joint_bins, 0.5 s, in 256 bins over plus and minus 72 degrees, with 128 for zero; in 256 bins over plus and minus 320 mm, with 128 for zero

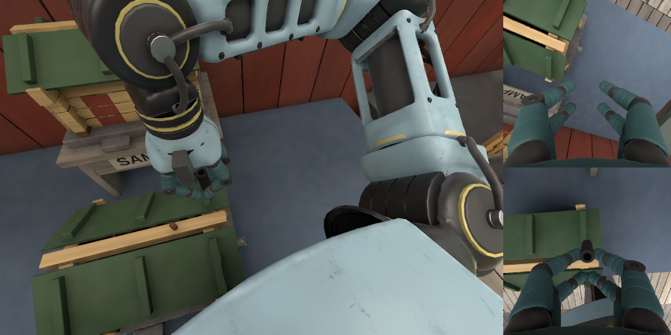R joints 117 35 -84 127 -60 94 27, 293 -70 1061, 1 -1 -100, -40 -92 1, 14, tips 19 -14 131, 19 15 131, -19 8 128, -19 -8 128. L joints 134 58 -107 105 -63 104 139, 419 257 1110, 0 -1 -100, -3 100 -1, 33, tips 19 25 131, 19 -24 131, -19 -25 131, -19 24 131. Torso joints 647. Base. Camera 113 -41 1337, 47 -33 -81, -57 -82 0

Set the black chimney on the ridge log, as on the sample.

132 106 130 117 131 123 135 0 128 128 128 128 128 128 128 128 128 128 128 128 128 128 128 128 128 128 128 75 128 128 128 128 128 128 128 128 128 128 128 128 128 128 128 128
